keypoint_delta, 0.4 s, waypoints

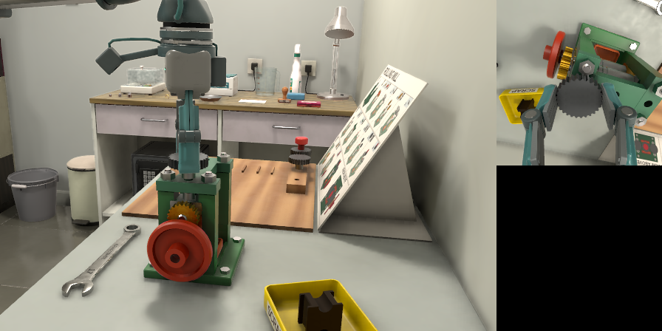R -74 159 582, 0 100 -1, -20 0 98, 48. Base. Camera 336, 1 28 96, 100 -3 0

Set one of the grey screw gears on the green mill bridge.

R500500500492500484508500517
